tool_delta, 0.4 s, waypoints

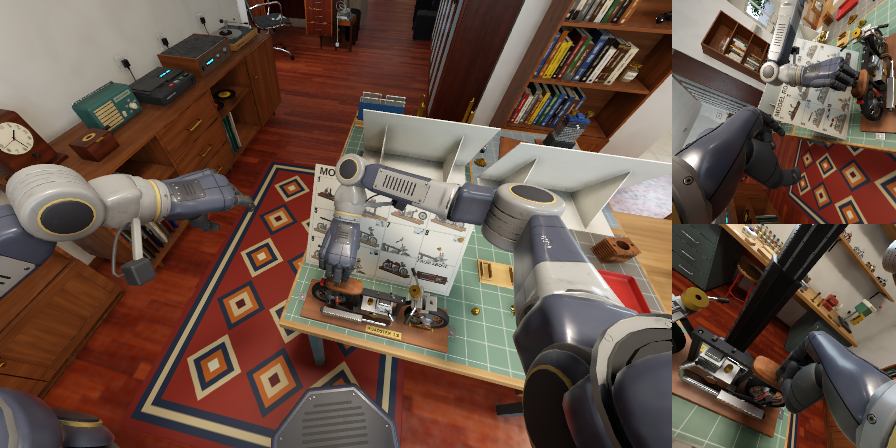R 23 548 273, -5 98 -19, -22 -19 -95, 0, tips 21 44 80, 17 48 124, 6 44 74, -10 40 66, -22 38 60. L -194 386 318, 2 92 39, -86 21 -46, 38, tips 15 -11 124, 15 -83 125, 6 -44 74, -10 -40 66, -22 -39 59. Base. Head -5 52. Camera 709, 1 79 62, 100 -1 0

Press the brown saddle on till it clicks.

R500497518500500500500t500500500i499501501m500500500r500500500l500500500 L500500500500500500501t500500500i500500500m500500500r500500500l500500500
